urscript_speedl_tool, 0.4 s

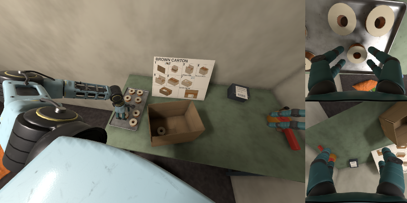R 437 301 111, 8 96 27, -88 -6 47, 112, tips 18 -66 131, 19 67 131, -19 66 131, -19 -66 131. L -196 640 348, 0 100 -1, -16 -1 -99, 54, tips 18 35 131, 19 -35 131, -19 -35 131, -19 35 131. Base. Head 29 54. Camera 679, 0 81 58, 100 0 0

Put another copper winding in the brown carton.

speedl(in_tool([0.000, 0.000, 0.000, 0.00, 0.00, 0.00]), a=5) # right
rq_move(0) # right
set_thumb([0.000, 0.000, 0.000]) # right
set_index([0.000, 0.000, 0.000]) # right
set_middle([0.000, 0.000, 0.000]) # right
set_ring([0.000, 0.000, 0.000]) # right
speedl(in_tool([-0.001, 0.000, 0.021, 0.00, 0.00, 0.00]), a=5) # left
rq_move(163) # left
set_thumb([0.000, -0.018, 0.000]) # left
set_index([0.000, 0.016, 0.000]) # left
set_middle([0.000, 0.016, 0.000]) # left
set_ring([0.000, -0.016, 0.000]) # left
set_base([0.000, 0.000, 0.000])
set_head([0.00, 0.00])
